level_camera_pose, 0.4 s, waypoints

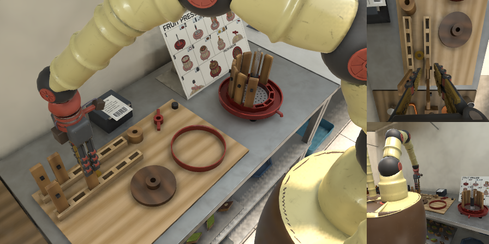R -259 730 539, 1 100 0, 75 -1 -66, 36. Base. Camera 884, 1 72 69, 100 -1 0
R435682385501600500575499434036 B500500500

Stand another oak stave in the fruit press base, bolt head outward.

R436683385500600500574500433008
